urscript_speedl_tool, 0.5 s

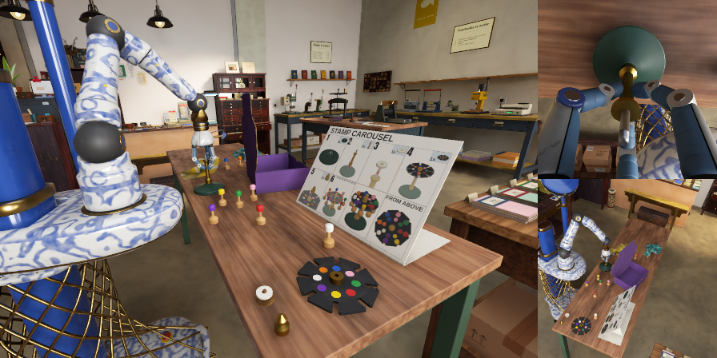R -269 262 991, 1 100 4, -2 4 -100, 11, tips 0 -14 145, 11 7 145, -11 6 145. Base. Camera 1191, -1 32 95, 100 4 0

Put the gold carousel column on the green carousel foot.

speedl(in_tool([0.001, -0.002, 0.001, -0.01, 0.06, 1.45]), a=5)
rq_move(255)
set_thumb([0.000, 0.000, 0.000])
set_index([0.002, 0.001, 0.001])
set_middle([-0.002, 0.003, 0.001])
set_base([0.000, 0.000, 0.000])
